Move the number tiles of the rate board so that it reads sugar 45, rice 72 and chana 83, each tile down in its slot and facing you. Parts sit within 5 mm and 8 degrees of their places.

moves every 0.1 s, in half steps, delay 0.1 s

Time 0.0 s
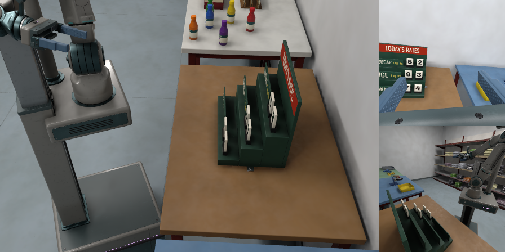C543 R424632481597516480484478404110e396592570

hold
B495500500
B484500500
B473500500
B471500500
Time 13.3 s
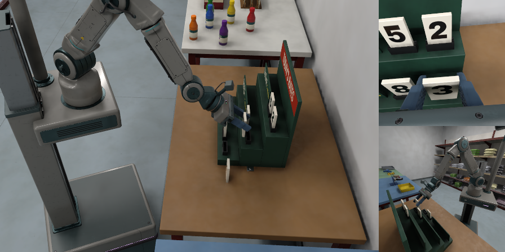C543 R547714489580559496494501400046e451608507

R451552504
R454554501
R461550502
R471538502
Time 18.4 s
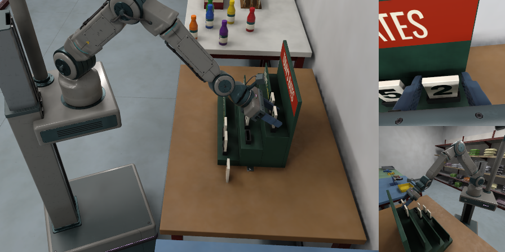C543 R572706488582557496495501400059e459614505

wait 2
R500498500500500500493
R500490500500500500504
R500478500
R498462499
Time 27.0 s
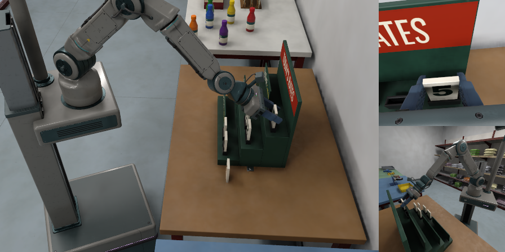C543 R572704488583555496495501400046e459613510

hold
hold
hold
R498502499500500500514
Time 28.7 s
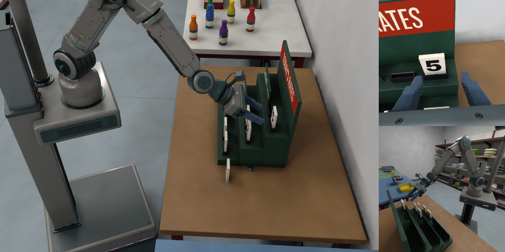C543 R554701484583555496494502400060e449606509

R425570455499500502500
R428576454501500503500
R432576454
R436576455499500502500
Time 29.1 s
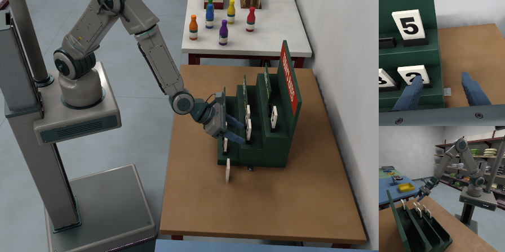C543 R540715475582556496494502400060e450608504

R443572460499500502500
R449562465499500502500
R461548474499500502500
R474530483
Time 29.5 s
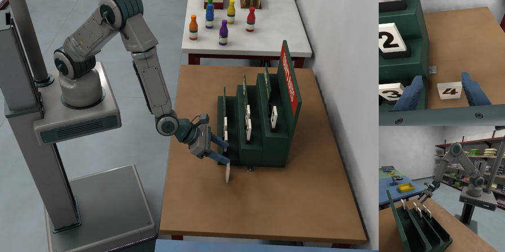C543 R529728467582557496494501400060e453615496

R488516491
hold
hold
hold
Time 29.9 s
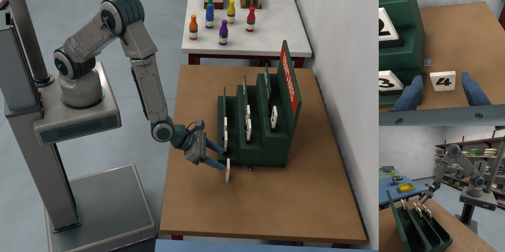C543 R526732465582558496494501400060e454617493

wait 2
R511514500
R522530498e518526486
R531544497
R534546496
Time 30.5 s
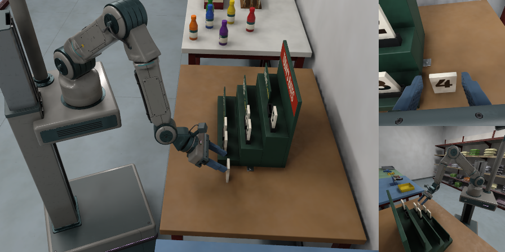C543 R529735465582558496494501400060e456620492

R529540498
R522530500
R511516500
hold
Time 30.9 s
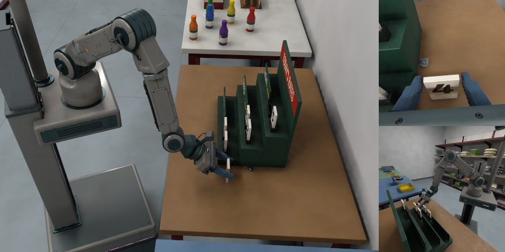C543 R535743464582558496494501400060e461627490

hold
hold
R500498500500500500480
hold
R500500500
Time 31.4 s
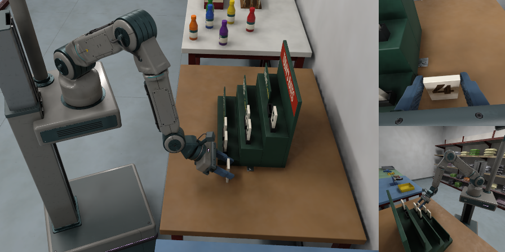C543 R535743464582558496494501400045e462628489

hold
R500496500
R500488500499500502493
R500476500500500500504
R500464500500500500500
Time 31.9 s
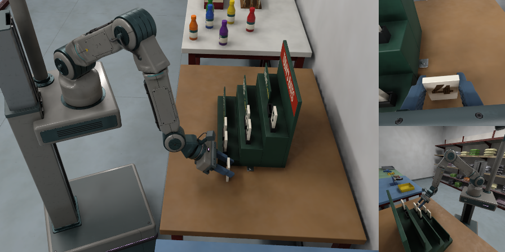C543 R535741464581558496494501400046e461627490

R503448508
R508432524
R515416544
R521408556
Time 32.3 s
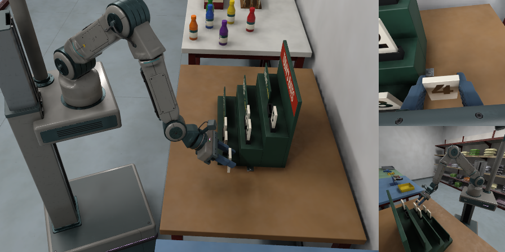C543 R536730467581558496494501400046e457620494

R525406562
R527408567
R535412570
R542418573
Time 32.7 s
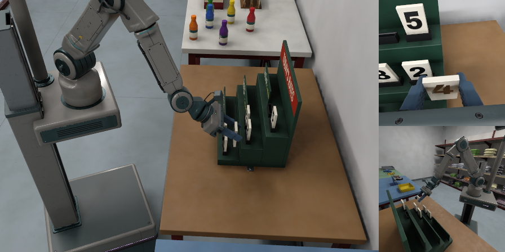C543 R540712480581558496494501400046e450607506

R553430573
R562442572
R575460571501500498500
R584478565
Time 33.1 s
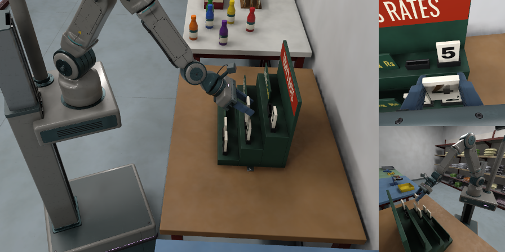C543 R551699495581558496494501400046e446601516

R586496555e546524520
R582504543
R565508526
R545508511
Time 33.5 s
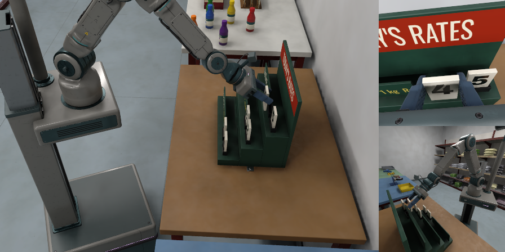C543 R568698505581558496494501400046e454605521

R523504501
hold
hold
R500500500
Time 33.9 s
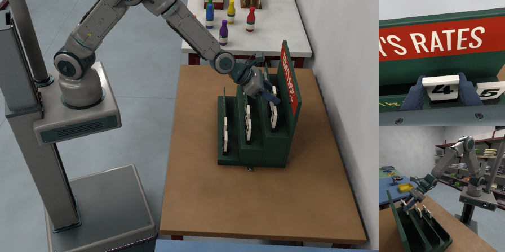C543 R572699506582558496494501400046e458609521

R500500500
hold
R500504500
R500510500
R500518500
R497522501
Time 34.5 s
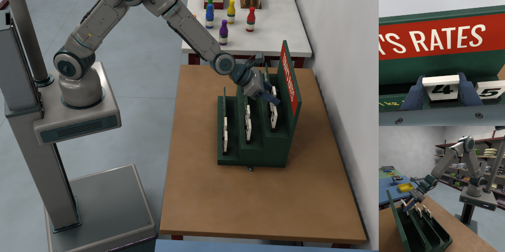C543 R572700506582558496494501400046e459609521

R497524501
R500524500
R502520501
R500512500
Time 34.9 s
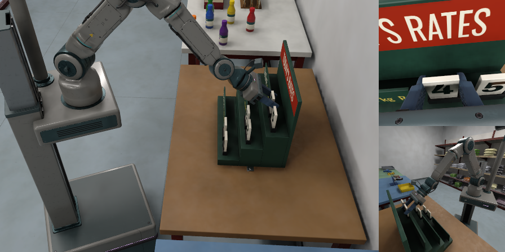C543 R572705506582558496494501400046e461611523

R498506499
hold
hold
R500502500500500500514
hold
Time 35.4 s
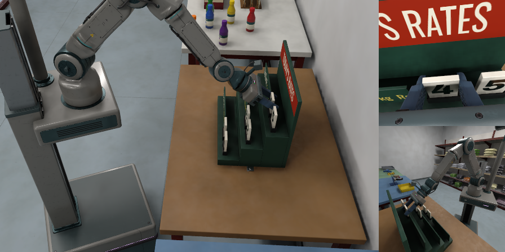C543 R572706506582557496494501400046e462612523

hold
hold
R499498502
R493490502
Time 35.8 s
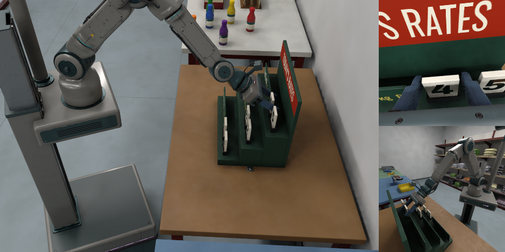C543 R572706506582557496494501400060e462612523

R485478500
R474464501
R465458501
R449474504501500503500
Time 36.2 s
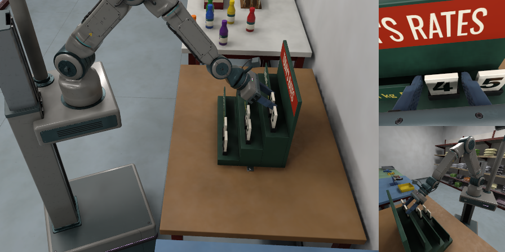C543 R569702506582557496494501400060e459609523

R434498504
R424528507
R424550507
R442566505499500502500
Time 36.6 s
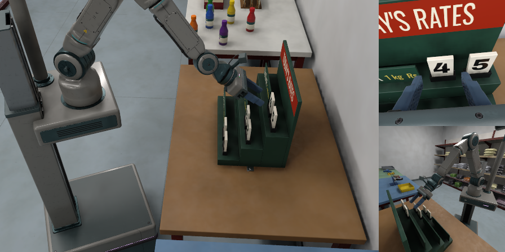C543 R557701507581558496494501400060e451603525

R465570501
R497564501
R520554499
R526540499
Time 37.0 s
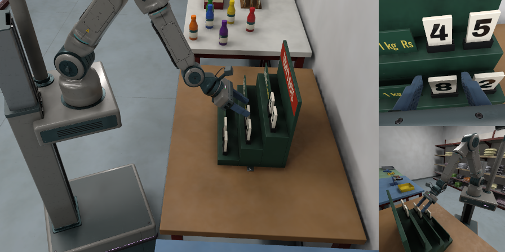C543 R549714507581559496494501400060e456606527

R522528500
R511514500
hold
hold
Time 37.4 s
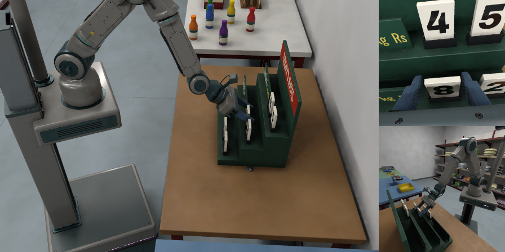C543 R554720507581559496494501400060e462611527

hold
R499500497500500500492
R499500497500500500480
hold
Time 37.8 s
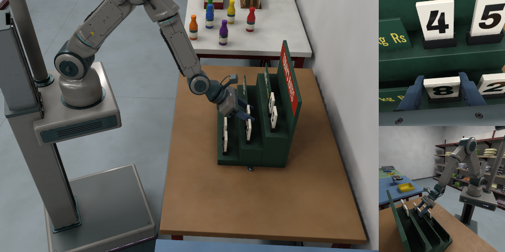C543 R554720507581559496494501400045e462611527

R500500500
hold
R500498500500500500493
R500490500500500500504
R500480500
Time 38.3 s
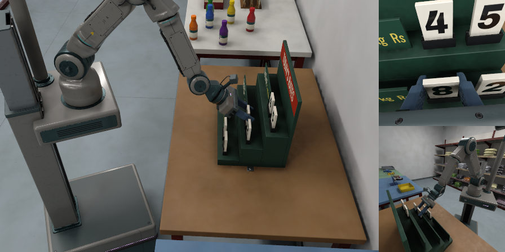C543 R553720507581559496494501400046e462611527

R500464500
R499452497
R490448494
R478452485
